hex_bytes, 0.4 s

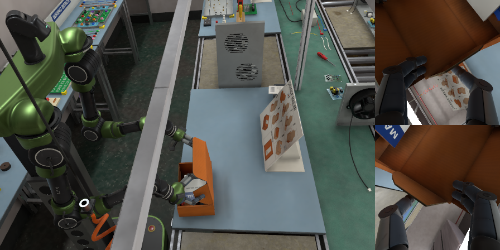R -69 1139 811, 84 32 44, 0 -81 59, 62, tips 0 -43 146, 12 37 147, -12 36 147. L -64 1137 1032, 82 32 -47, 3 81 59, 46, tips 0 34 146, 12 -29 146, -12 -29 146. Base. Camera 1342, -8 69 72, 99 11 0

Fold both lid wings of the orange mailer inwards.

8037FD7FC7E77F281F9B88008A47F48007877F380076D7F680A7FF7FB80A7FE7DE6A180084C7FD80080080080080A801800800800
